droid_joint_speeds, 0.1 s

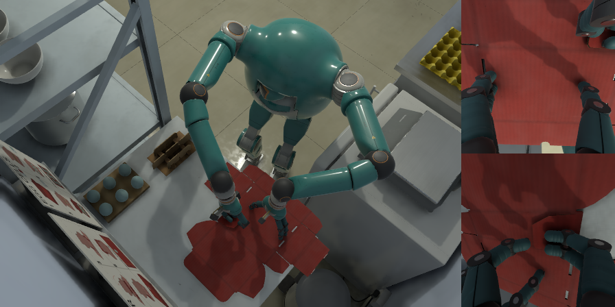R joints 124 27 -102 58 -58 55 -26, 626 88 13, 12 34 -93, -24 -90 -36, 19, tips 0 -20 130, 12 17 130, -12 17 129. L joints 115 65 -89 96 -87 72 -49, 571 182 17, 15 -3 -99, -28 -96 -1, 126, tips 0 75 145, 12 -74 147, -12 -76 146. Torso joints 396. Base. Camera 1026 222 1376, -41 -18 -89, -47 88 4

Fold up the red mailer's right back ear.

[0.01, 0.01, 0.00, 0.01, 0.00, 0.01, 0.00, 0.82, 0.000, -0.016, 0.000, 0.000, 0.022, 0.000, 0.000, 0.025, -0.001, 0.00, 0.00, 0.00, 0.00, 0.00, 0.00, 0.00, 0.06, 0.000, 0.000, 0.000, 0.000, 0.000, 0.000, 0.000, 0.009, 0.002, 0.000, 0.000, 0.000, 0.00]
